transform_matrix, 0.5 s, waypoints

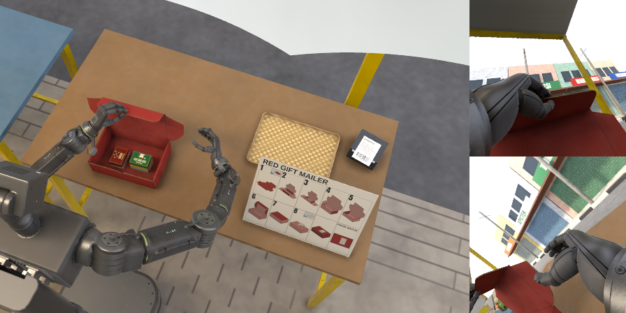R 626 -244 988, 8 98 16, 99 -9 9, 42, tips 12 12 104, 18 66 105, 3 67 105, -10 67 102, -23 68 92. L 574 17 1072, 66 -71 -25, -38 -2 -92, 0, tips 16 -41 100, 18 -53 106, 4 -52 106, -11 -50 104, -24 -50 91. Base. Camera -167 -603 2533, 44 12 -89, 33 -94 4
right matrix: -0.102 0.992 0.079 0.626 -0.148 -0.094 0.984 -0.244 0.984 0.089 0.157 0.988; gripper: 0.042; thumb: 0.012 0.012 0.104; index: 0.018 0.066 0.105; middle: 0.003 0.067 0.105; ring: -0.010 0.067 0.102; little: -0.023 0.068 0.092
left matrix: -0.649 -0.381 0.658 0.574 -0.705 -0.023 -0.709 0.017 0.285 -0.924 -0.254 1.072; gripper: 0.000; thumb: 0.016 -0.041 0.100; index: 0.018 -0.053 0.106; middle: 0.004 -0.052 0.106; ring: -0.011 -0.050 0.104; little: -0.024 -0.050 0.091
base: 0.000 0.000 0.000

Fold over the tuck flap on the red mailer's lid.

right matrix: -0.102 0.992 0.079 0.627 -0.149 -0.093 0.984 -0.244 0.984 0.088 0.157 0.988
left matrix: -0.667 -0.340 0.663 0.573 -0.698 -0.024 -0.715 0.020 0.260 -0.940 -0.222 1.055; gripper: 0.001; thumb: 0.016 -0.040 0.100; index: 0.018 -0.055 0.106; middle: 0.004 -0.051 0.105; ring: -0.011 -0.048 0.103; little: -0.024 -0.052 0.091
